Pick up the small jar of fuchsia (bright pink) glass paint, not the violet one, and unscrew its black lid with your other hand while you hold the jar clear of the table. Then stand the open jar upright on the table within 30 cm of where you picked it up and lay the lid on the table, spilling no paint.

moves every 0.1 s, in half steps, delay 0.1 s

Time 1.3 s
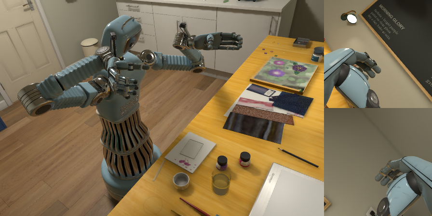C538 R474591409597510479480487403108t516523626i525655627m507655627r489656622l472656603e377612419 L558609493515497401401507484108t516477626i525345627m507345627r489344622l472344603e536672573

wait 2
Lr500512503l500503502
Lr499547501l502530515
Li501500500r500578477l507571508
Lr502573450l509586472
Lr502540454l504556448
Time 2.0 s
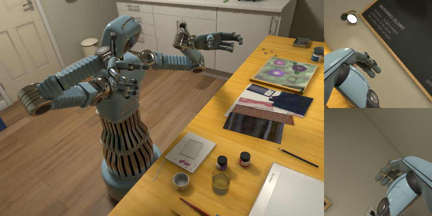C538 R474591409597510479480487403108t516523626i525655627m507655627r489656622l472656603e377612419 L558609493515497401401507484108t516477626i525345627m507345627r488413611l477401617e536672573

Lr501512478l502520459
Lr501501496l500502481
Lt500501499r501501497l501501493
Lt500500499r500500496l501499496
R498498502 L498496500r500501497l501500497
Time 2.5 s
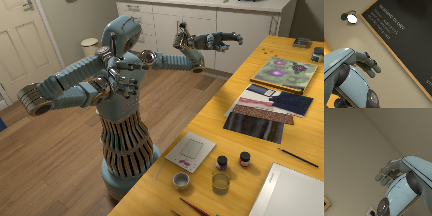C538 R474591409597510479481487403108t516523626i525655627m507655627r489656622l472656603e377612419 L558609493515497401401507484108t516477626i526345627m507345627r491436575l479439565e536672573

R496486502e490480510 L496484502t500501500r500500498l501500499e496514462
R494466504e480456520 L496466504500500498500e487520430
R494452504498500498500e478440526 L494452504498500498500e479506420
R496448502e478434530 L496446502e477492420
R500452500e480432530 L500452500e473484430
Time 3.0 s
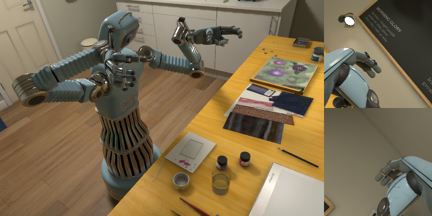C538 R473583410597508479480486403108t516523626i525655627m507655627r489656622l472656603e374604423 L557601494515497401401508485108t516477626i526345627m507345627r491437572l480439563e534674561

R500458500e482432530 L502458498e469484440
R502466498502500502500e482432532 L504466498e463488442
R502478496e484434532 L504480496e455498442
R504494496e490458524 L504496496502500502500e464508450
Re498486510 Le484506470
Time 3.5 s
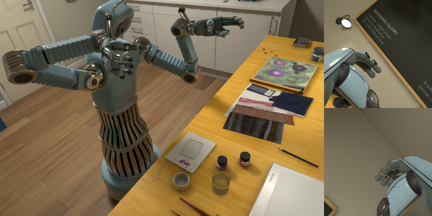C538 R473574410597509479481487403108t516523626i525655627m507655627r489656622l472656603e369586431 L557592494515497401401507485108t516477626i526345627m507345627r491437572l480439563e524671544

hold
R498496502
hold
R498502498504500498500t500507500i500492500m500492500r500492500l500496503 L498502498t500493500i500508500m500508500
R496512484516502490500t500509502i500488500m500488500r500488500l500491503 L498514492502502498500t500491502i500512500m500512500
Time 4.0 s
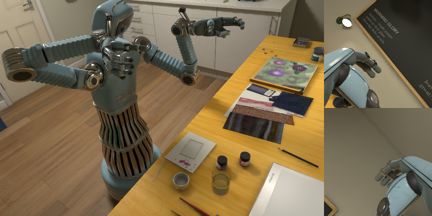C538 R473574409597509479481487403108t516523626i525655627m507655627r489655622l472656603e368584432 L558593493515498401401507485108t516477626i526345627m507345627r491437572l480439563e522671540

R492524470530504480500t500511500i500488500m500488500r500488500l500490502 L500526482506506498500t500489500i500512500m500512500
R486536454546504470500t500511500i500488500m500488500r500488500l500488500 L500540472512510498500t500490500i500512500m500512500
R484546446556504463500t500511500i500488500m500488500r500488500l500489499 L500552466514514498500t500489500i500512500m500512500
R483552444560506461500i500488500m500488500r500488500l500489499 L498556464514514498500i500511500m500511500
R486554450562508461500i500488500m500488500r500488500l500489500 L500556464516514496500t500494499i500505500m500505500
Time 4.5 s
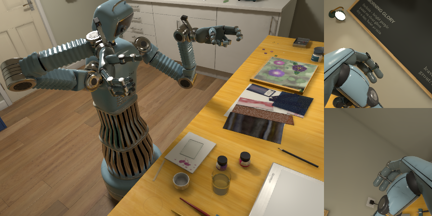C538 R471583398597493477480530407079t516538630i525633627m506634627r489634622l473636606e367591427 L557603487507507400401510494079t516462630i526367627m506366627r491437572l480439563e519678543

R488556454562510461500t500505499i500489500m500488500r500489500l500489500 L500556464516514496500t500495499i500503500m500503500
R488558458560512461500t500508500i500495500m500495500r500495500l500495500 L500556464514514498500t500497500i500501500
R490560464560512463500t500511500i500496500m500496500r500496500l500497500 L500556464514514498500t500497500e486522526
R494560470562512463500t500511500 L500556464516514498500t500497500
R496562476562514465500t500499500m500499500 L500556464516514496500t500496500
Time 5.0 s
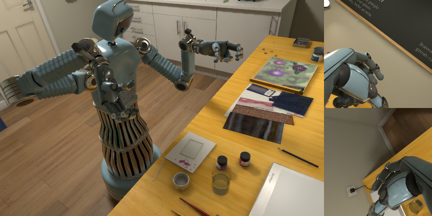C538 R467597387589478460492577437057t516549628i525622627m506622627r489623622l473625606e365603421 L557618477495519402401512507069t516456628i526371627m506370627r491437572l480439563e513686549

R498564480562514465500t500505500i500494500m500497500l500499500 L500554464514514496500t500501500i500501500m500501500
R500564486562516467500i501500500m500499500 L500556464514514498500t500497500i500503500m500503500r500500497l500500498
R504562492564516469500t500504500i500501500 L500556464516512498500t500500499i500501500m500501500r500500499l501500500
R508562496564516471500t500502500i500503500m500501500e494530494 L500556464516512496500t500495500i500502500m500502500r500500498l501500499
R510560500564516471500t500502499e496530494 L500556462514514496500t500499500i500498500m500498500r499500501l501500501
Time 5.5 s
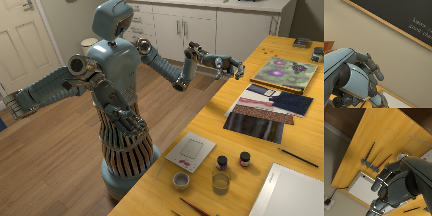C538 R467614381574482435516598491047t516556628i525619627m506619627r489621622l472624606e364615417 L556634467484534407403513522063t516452628i526373627m506372627r491437571l479439562e510690553

R510558504564516473500e496534494 L500556462514514498500
R512556510566516475500 L500554462516514498500
R514556514568516477500 L500554462516512498500
R518552518568516477500 L500554464514512498500
R518548522566516481500 L500556464514514496500
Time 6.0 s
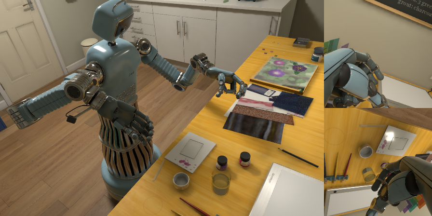C538 R470633382560515421545575549044t516560627i525620627m506620627r489621622l472624606e363623416 L556652456472548417408511537064t516451628i526371627m506371627r490437572l480439562e510690555

R520544524568514483500 L500556462516514496500
R522540526570512483500 L502554460514512498500
R522536528570512485500 L504554458514512498500
R524532530570512489500 L510552458512510498500
R524528532570510489500 L516548456510508498500
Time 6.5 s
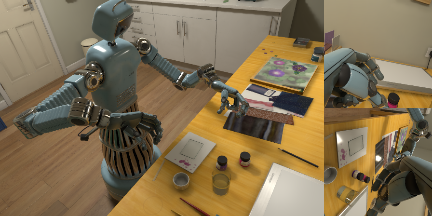C538 R476647390555555437562524575044t517560627i525620627m506620627r489621622l472624606e365634414 L556668445464560428414508550064t516451628i526371627m506371627r490437572l480439563e512689553

R524524532570508491500 L522544454508508498500
R524520532572508493500e524558496 L526540452506506498500
R524516532572506495500 L532536452504502498500
R524514532572504495500 L536532452504500498500
R524510530572502497500 L540528452
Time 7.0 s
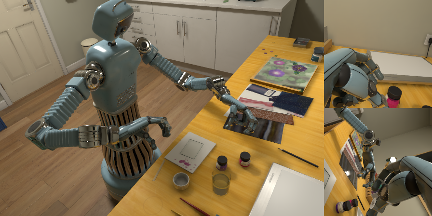C538 R482654400556581481568469567044t516560627i525620627m506620627r489621622l472624606e371647413 L563680432461565435417506556064t516451628i526371627m506371627r490437572l480439563e514684545

R524506528568500499500 L540524454500500500500
R520504524558498499500 L534518462
R514504518544500500500 L528512470
R510502514532500500500 L520508478
R506502510522500500500 L512506486
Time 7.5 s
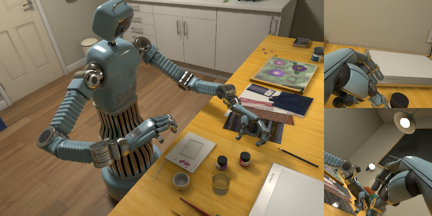C538 R488655409556579525567439541044t516560627i525620627m506620627r489621622l472624606e376659414 L572686422460565436418505556064t516451628i526371627m506371627r490437572l480439563e517677534

L506502494
R500500502502500500500
hold
hold
L496512492
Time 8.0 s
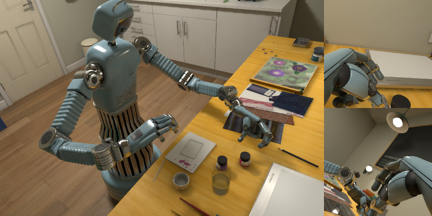C538 R489655410556577531567436537044t516560627i525620627m506620627r489621622l472624606e377661414 L573686421461565435417505556064t516451628i526371627m506371627r490437572l480439563e517675531

L492526484
L488536476
L486542472
L482542468
L480540466
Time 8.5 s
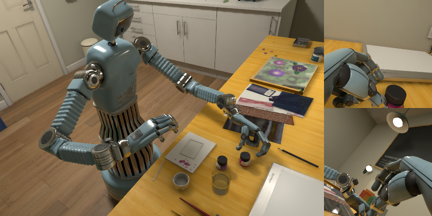C538 R489655410556577531567436537044t516560627i525620627m506620627r489621622l472624606e377661414 L570695415460565435417505556064t516451628i526371627m506371627r490437572l480439563e514676528

L482532472
L488522480
L492512486
L494508492
L496504496
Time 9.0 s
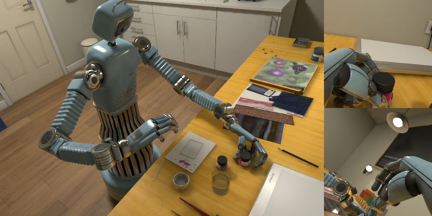C538 R489655410556577531567436537044t516560627i525620627m506620627r489621622l472624606e377661414 L566702409461565435417506556064t516451628i526371627m506371627r490437572l480439563e511676522

hold
hold
L500502500i500505500m500505500
hold
Li500505500m500505500
Li500505500m500505500
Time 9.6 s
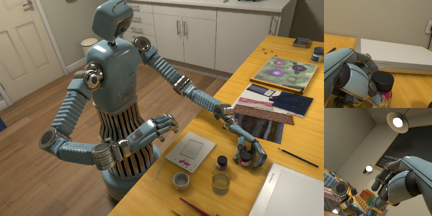C538 R488655410556577531567436537044t516560627i525620627m506620627r489621622l472624606e377661414 L566702408461565435417506556060t516451628i526375627m507374627r490437572l480439563e510676521

Li500505500m500505500
Li500505500m500505500
Li500505500m500505500
Li500505500m500505500
Li500505500m500505501
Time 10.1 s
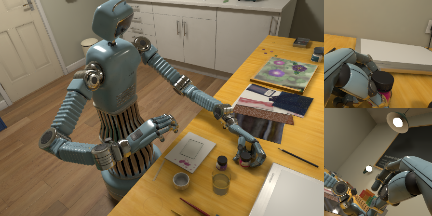C538 R488655410556577531567436537044t516560627i525620627m506620627r489621622l472624606e377661414 L566702408461565435417506556053t516451628i526383627m507380627r490437572l480439563e510676521

Li500505500m500505501
Li500505500m500505500
L498502500502500500500i499500500m500505500
Li500499500m500505500
Lt500495500i500503499m499502499r500500499
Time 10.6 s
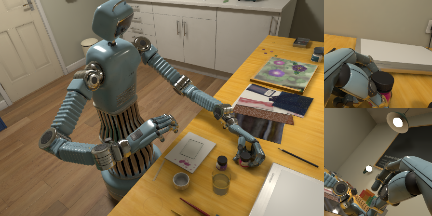C538 R488655410556577531567436537044t516560627i525620627m506620627r489621622l472624606e377661414 L566702408461566435417506556049t516452628i525387627m507386627r490437572l480439563e510675521

Lt500485500i499510498m499508498r500500496l501500497
L500502502t501476499i498516497m499514496
Lt501475498i498517497m499516496r500500496l501500496
Lt501475497i498519496m499518495r500500496l501500497
Lr500500496l501500497
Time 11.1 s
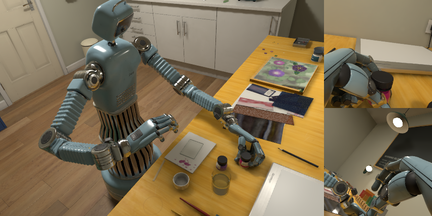C538 R488655410556577531567436537044t516560627i525620627m506620627r489621622l472624606e377661414 L566702408461566435417506556040t516444628i526388627m506386627r491437568l480439559e510675521

Lt501478497i497520495m500519495r500500496l500500497
Lr500500496l500500497
R500500502500498500500 L500502500
R502498512496490502500 L500492500r499500496l500500497
R504494524490482504500 L500476500
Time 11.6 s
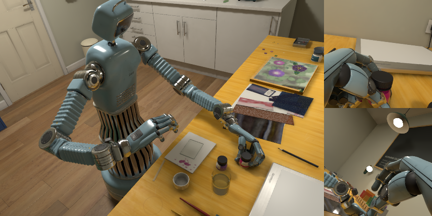C538 R488655410556577531567436538044t516560627i525620627m506620627r489621622l472624606e377661414 L566701408461566436417506556040t516443628i526388628m507386628r491438562l479438554e510675521

R504492538484470506500 L500452502r499499497l500499497
R504490548480462506500 L496430504498502500500
R504490552478458508500 L484416516498510500500t502477497i498520495m499518495r500498498
R506490554476458508500 L466412534500522500500e530492544
R507488556476458508500 L444434555500536500500
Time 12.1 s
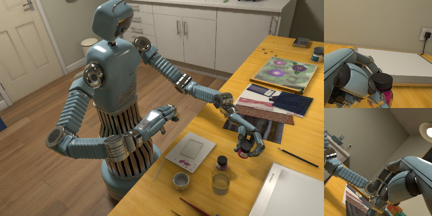C538 R489654422540585533553449568044t516560627i525620627m506620627r489621622l472624606e389655409 L564685410458565437420506560038t516444628i526390628m506389627r490437558l478437551e513675523

R507488556478458510500e576476489 L429464569498546500500
R506490554478458510500e580478493 L421486575498552500500
R507490556478456508500 L417492575498556500500
R505488556478458508500 L417492577498556500500
R505488556478458508500 L417494577498554500500
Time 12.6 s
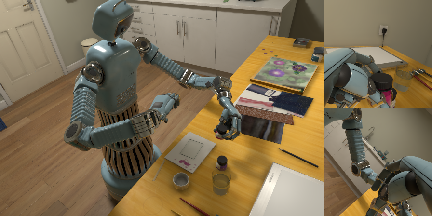C538 R490652436521594526523470592044t516560627i525620627m506620627r489621622l472624606e409648407 L543678430436566460452507587038t516444628i526390628m506389628r491436558l478437551e518678541

R505488556478458508500 L415494575498554500500
R505490558476458508500 L415494575498556502500
R505492558476458508500e574456519 L415494575498556502500
R507494562478458508500e568444521 L415492575500554502500
R513502574482462508500e564442525 L413494575500554502500
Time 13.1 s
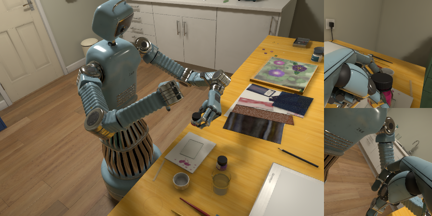C538 R491650449507599511489489599044t516560627i525620627m506620627r489621622l472624606e431639410 L522677449426566489494509599038t516444628i526390628m506389628r491436558l478437551e518680550

R519512584484468506500e564458531 L415494573498554502500
R521520578490480504500e554484530 L429494563498546502500
R521524562 L442496549500536502500
R516522544 L456496534500528500500
R510516530 L468496524500520500500
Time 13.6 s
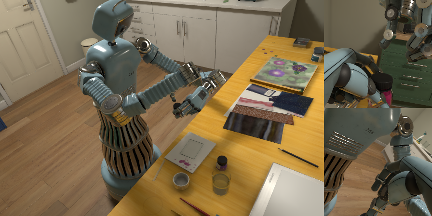C538 R496654470499600500465500594044t516560627i525620627m506620627r489621622l472624606e446630418 L500676469428566522537510592038t516444628i526390628m506389628r491436558l478437551e518682552

R506508516 L482498514500512502500
L494500504500504502500
hold
hold
L510510500500494500500
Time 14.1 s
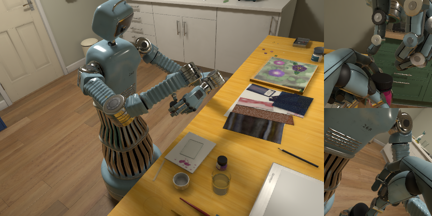C538 R497656473500600500466500594044t516560627i525620627m506620627r489621622l472624606e448632419 L497676472429566527543510590038t516444628i526390628m506389628r491436558l478437551e517682552

L522522500498486500500
L538534502496478498500
L550538502496470496500
L562534501496462496500
L568526499494456496500
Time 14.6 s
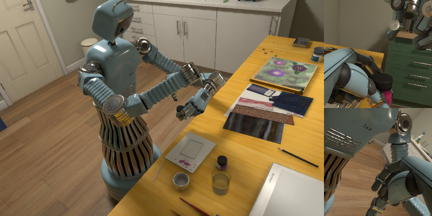C538 R497656473500600500466500594044t516560627i525620627m506620627r489621622l472624606e447632419 L507683471427567511525512596038t516444628i526390628m506389628r491436558l478437551e515685558

L570520499494456496500
L568520499494456496500
L566528497494456496500
L562536497494460496500
L540540500496472496500
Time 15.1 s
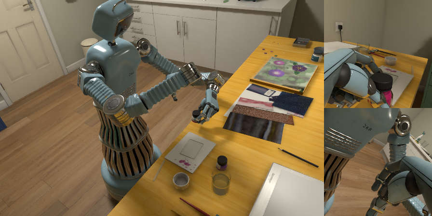C538 R497656473500600500466500594044t516560627i525620627m506620627r489621622l472624606e448632419 L526691469431569478486517598038t516444628i526390628m506389628r491436558l478437551e510690569

L518540500498486498500
L504532498
L500524498
L498514500
L498508500
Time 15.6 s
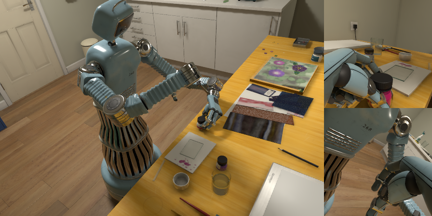C538 R497656473500600500466500594044t516560627i525620627m506620627r489621622l472624606e447632419 L530700469434569471477518596038t516444628i526390628m506389628r491436558l478437551e505694571

Li496521495m500517495r499499499
L500502500t502482498i497516496m500513496
Lt501494500i499505499m500505499r500499500
Lt500501500i501499500m500499500r500501501
Lt500503500i501497500m500497500
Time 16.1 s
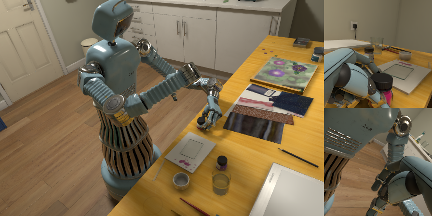C538 R497656473500600500466500594044t516560627i525620627m506620627r489621622l472624606e447632419 L530701469434569471477518596040t516445628i526389628m506388628r490436558l478437551e504695571

Lt500504500i501495500m500495500
Lt500508500i500485500m500486500r500500505l501502504
Lt500508500m500488500l501501503
Lt500504500i499493500m501493500r500500510l501501507
L498498502502500502500t500498500m501500500r500500507l501500504
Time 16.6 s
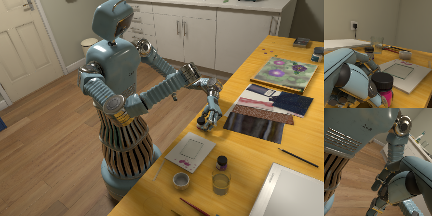C538 R497656473500600500466500594044t516560627i525620627m506620627r489621622l472624606e448632419 L530701469434570471477518596064t516454628i526374628m506374628r491437563l479439554e504695571

L500500502508500508500t500496500r500500506
L502500500516500514500t500494500l501500502
L502500500516500512500r500500502
L500500500510500508500l500500502
L500498500504500504500i500501499r500500501l500500502
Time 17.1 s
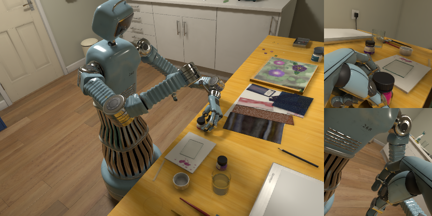C538 R497656473500600500466500594044t516560627i525620627m506620627r489621622l472624606e448632419 L530701469429567477476507597058t516449628i526374628m507375628r491437570l479439560e507692570

hold
Ll501500502
hold
Lt500496499i500504500m500504499
L498500502
L496502500t500496500i500505501m500505500
Lt500501500i500505500m500505500
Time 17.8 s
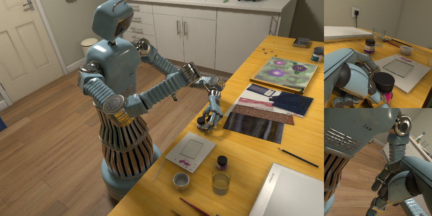C538 R497656473500600500466500594044t516560627i525620627m506620627r489621622l472624606e448632419 L530701469428566479476505597050t516444628i526378627m507378627r491437572l479439562e508692570

Li500505500m500505500
Li500505500m500501500
Li500505500m500499500
Lt500495500i499502500m500503500
Lt501485499i499507499m499509498r500500497l501500497
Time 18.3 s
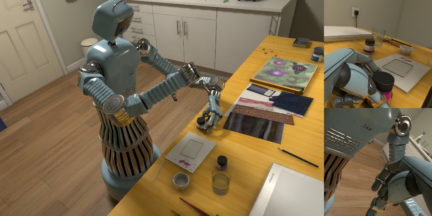C538 R497656473500600500466500594044t516560627i525620627m506620627r489621622l472624606e448632419 L529701469428566478476505597046t516445628i526384627m507382627r491437572l479439562e508692570

Lt501475498i498513498m499515497r500501496
Lt501475496i498516497m499516496l501500496
Lt501475496i498518497m500518496r500500496l501500497
Li498519496r500500496l501500497
Lr499500496l500500497
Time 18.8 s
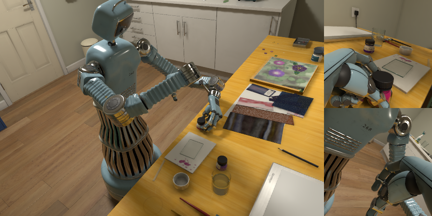C538 R497656473500600500466500594044t516560627i525620627m506620627r489621622l472624606e448632419 L529701469428566478476505597038t516439628i525385627m506384627r491438567l480439558e508692570

Lt501478496i498517497m500516497r499500496l500500497
L500498500t501483497i498514498m500514497r499500496l500500497
L500490500t501485497i498513498m499513497r500500496l500500497
L498478500r500499497l500499497
L494460500500504500500t502481497i499514497m500514497
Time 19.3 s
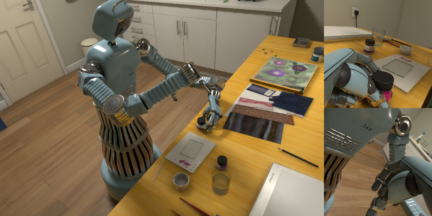C538 R497656473500600500466500594044t516560627i525620627m506620627r489621622l472624606e448632419 L530701469428566479476505597039t516440628i525385627m507384627r491439561l479439553e508692570

L486448502500510500500t502478497i499516497m500515497r499498499
L464446502498522502500t502475496i498518497m500517496r499498499
L440452503496536500500r499498499
L428464503496546500500r500498499
L426474503498548502500i498518496r500498499
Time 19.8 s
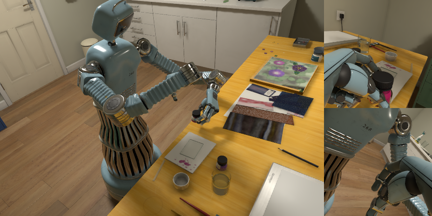C538 R497656473500600500466500594044t516560627i525620627m506620627r489621622l472624606e448632419 L522688470425565489492507599038t516439628i526385628m507384627r490437559l478438551e512688568

L426474501498548502500
L424470501496548500500
L436464501496540500500
L452462500498530502500
L466466500500520502500
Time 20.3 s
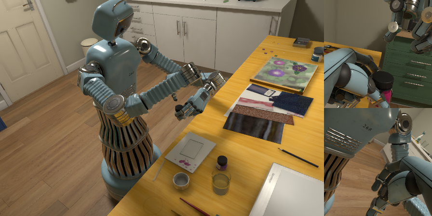C538 R497656473500600500466500594044t516560627i525620627m506620627r489621622l472624606e448632419 L503681472427566519533509594038t516439628i526385628m507384627r491435558l478438551e516684556

L476474500500514500500
L486484500
hold
hold
hold
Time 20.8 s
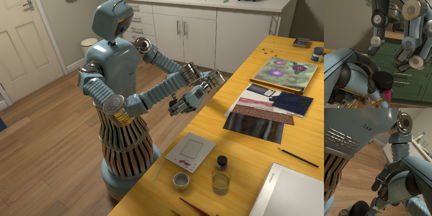C538 R497656473500600500466500594044t516560627i525620627m506620627r489621622l472624606e448632419 L497675472429565527544509590038t516439628i526385628m507384627r491435558l478438551e518682552

R498518498 L500500500
R498536496498500500500 L502500500498502502500
R498542496
R500538498 L500498500500500500500
R500528500
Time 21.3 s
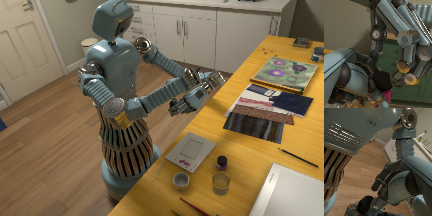C538 R497663472500600499466501594043t516560627i525620627m506620627r489621622l472624606e447635418 L498675472429565528544511589038t516439628i526385628m507384627r491435558l478438551e517682551

R500520502t499497500
R498510502t500498500
hold
hold
R500500500t500505499i500495500m500495500r500495500l500495500
hold
